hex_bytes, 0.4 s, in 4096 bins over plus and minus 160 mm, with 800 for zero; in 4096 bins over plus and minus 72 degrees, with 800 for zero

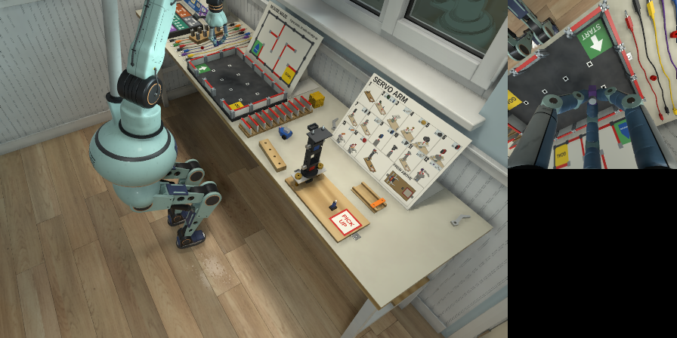R -156 818 1509, -3 100 2, 49 0 87, 10, tips 0 -13 146, 13 6 146, -10 6 146. Base. Camera 1734, 1 75 66, 100 -2 0

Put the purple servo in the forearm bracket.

800800800800800800FFF80080080080080080080080080086C577802
